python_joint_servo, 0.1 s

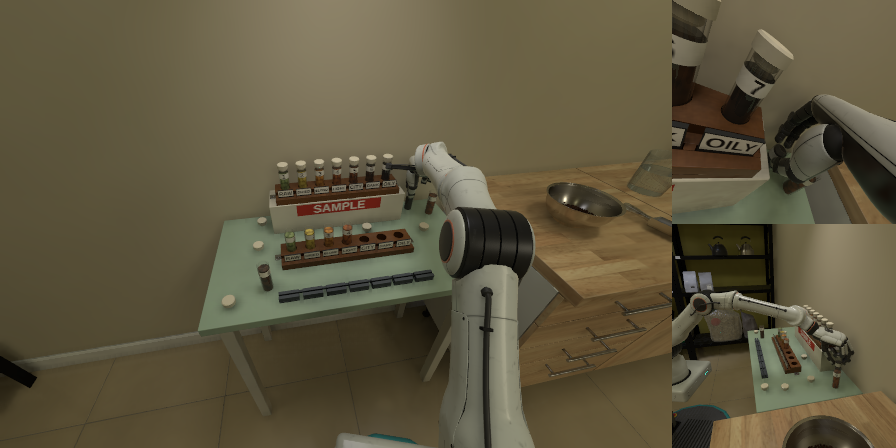R joints 1 41 62 -19 29 7, 930 -8 94, 26 -3 -96, 96 -11 27, 28, tips 22 42 177, 34 90 178, 9 91 178, -14 57 94, -31 55 85. Torso joints 355. Base. Head 7 38. Camera 28 168 614, 78 10 -62, 13 -99 0
arm.servo_j([0.010, 0.717, 1.084, -0.324, 0.502, 0.119])
arm.gripper.move(0.028)
arm.move_thumb(0.022, 0.042, 0.177)
arm.move_index(0.034, 0.090, 0.178)
arm.move_middle(0.009, 0.091, 0.178)
arm.move_ring(-0.014, 0.057, 0.094)
arm.move_little(-0.031, 0.055, 0.085)
torso.move(0.355)
base.move(0.000, 0.000, 0.000)
head.move(0.131, 0.669)

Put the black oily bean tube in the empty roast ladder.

arm.servo_j([0.010, 0.717, 1.085, -0.325, 0.501, 0.120])
arm.gripper.move(0.010)
arm.move_thumb(0.024, 0.064, 0.171)
arm.move_index(0.033, 0.083, 0.176)
arm.move_middle(0.009, 0.082, 0.175)
arm.move_ring(-0.014, 0.057, 0.090)
arm.move_little(-0.030, 0.056, 0.081)
